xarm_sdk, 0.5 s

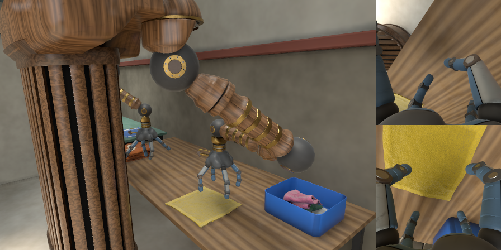R 486 -12 104, 0 0 -100, 89 -46 0, 163, tips 0 -91 179, 92 0 179, 0 91 179, -92 0 179. L 418 525 139, 0 0 -100, 14 99 0, 44, tips 0 32 179, 146 0 157, 0 -32 179, -144 0 159. Base. Camera -314 -770 649, 62 76 -22, 77 -64 -4
right.set_servo_cartesian([485.9, -11.8, 103.6, 179.9, -0.1, 62.5])
right.set_gripper_position(708)
right.move_thumb(0.0, -91.3, 178.8)
right.move_index(92.4, -0.1, 178.9)
right.move_middle(-0.3, 91.0, 178.9)
right.move_ring(-92.3, 0.2, 179.1)
left.set_servo_cartesian([417.9, 525.3, 139.2, -179.9, -0.2, 171.9])
left.set_gripper_position(190)
left.move_thumb(0.0, 31.7, 178.7)
left.move_index(145.7, 0.2, 157.2)
left.move_middle(-0.1, -31.6, 178.7)
left.move_ring(-144.2, -0.1, 159.3)
base.move(0.0, 0.0, 0.0)

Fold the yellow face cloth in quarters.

right.set_servo_cartesian([485.8, -11.8, 103.5, 179.9, -0.1, 62.5])
right.set_gripper_position(850)
right.move_thumb(0.0, -110.6, 178.8)
right.move_index(141.1, -0.1, 161.7)
right.move_middle(-0.3, 109.9, 179.2)
right.move_ring(-145.0, 0.2, 158.0)
left.set_servo_cartesian([417.9, 525.4, 139.1, -179.9, -0.2, 171.9])
left.set_gripper_position(191)
left.move_thumb(0.0, 31.8, 178.7)
left.move_index(145.5, 0.2, 157.5)
left.move_middle(-0.1, -31.7, 178.7)
left.move_ring(-146.5, -0.1, 157.1)
